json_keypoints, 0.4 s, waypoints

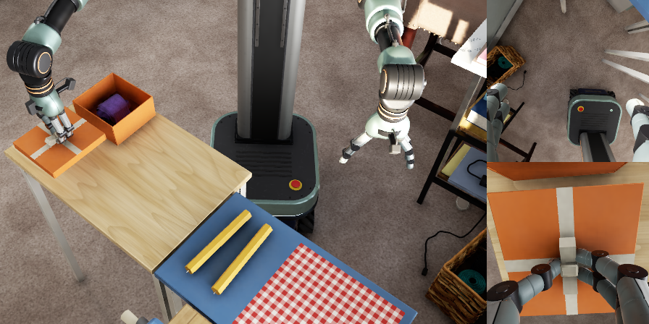R 448 -529 91, 0 -1 -100, 60 80 -1, 13, tips 0 -15 145, 12 14 146, -12 16 147. L 544 237 142, 0 0 -100, 0 -100 0, 126, tips 0 75 145, 12 -74 147, -12 -74 147. Base. Camera 1325 -50 1078, -63 -1 -78, -3 100 1
{"right": {"points": [448.4, -528.1, 210.7, 438.5, -542.1, 90.8, 458.4, -515.9, 90.6], "thumb": [0.0, -14.5, 145.4], "index": [11.5, 14.5, 146.4], "middle": [-11.5, 16.3, 146.5]}, "left": {"points": [544.0, 236.6, 262.3, 543.7, 163.8, 142.2, 543.7, 309.9, 142.4], "thumb": [0.0, 75.1, 145.4], "index": [11.5, -74.1, 146.5], "middle": [-11.5, -74.1, 146.5]}, "base": [0.0, 0.0, 0.000]}

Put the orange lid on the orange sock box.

{"right": {"points": [431.0, -516.0, 249.2, 422.9, -523.0, 129.2, 438.1, -509.2, 129.2], "thumb": [0.0, 10.8, 132.2], "index": [11.5, -4.5, 138.0], "middle": [-11.5, -4.7, 137.7]}, "left": {"points": [543.8, 236.8, 262.4, 543.7, 163.8, 142.3, 543.6, 309.9, 142.4]}, "base": [0.0, 0.1, 0.000]}
